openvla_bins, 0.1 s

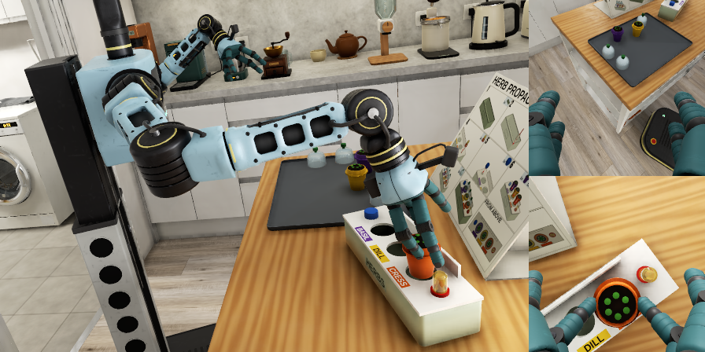R 257 93 685, 50 85 18, -41 41 -81, 112, tips 19 -80 124, 19 74 127, -19 29 132, -19 -29 132. L -59 -355 1480, 59 75 -28, -72 34 -61, 112, tips 19 66 131, 19 -66 131, -19 -66 131, -19 66 131. Camera 1385, -15 -91 -39

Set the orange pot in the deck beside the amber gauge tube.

129 134 131 128 128 128 255 128 128 128 128 128 128 128 128 128 128 128 128 128 128 128 128 128 128 255 128 128 128 128 128 128 128 128 128 128 128 128
